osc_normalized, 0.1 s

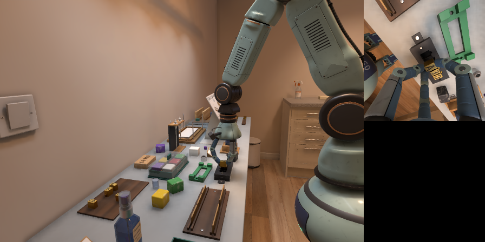R 295 -89 60, 1 1 -100, 55 -83 -1, 17, tips 0 -8 147, 28 16 147, -7 5 147. Base. Camera 179 640 369, 37 -91 -20, -93 -36 -4

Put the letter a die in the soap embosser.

[0.000, 0.002, -0.021, 0.000, 0.000, 0.000, 0.98, 0.000, 0.000, 0.000, 0.000, 0.000, 0.000, 0.000, 0.000, 0.000, 0.000, 0.000, 0.000]
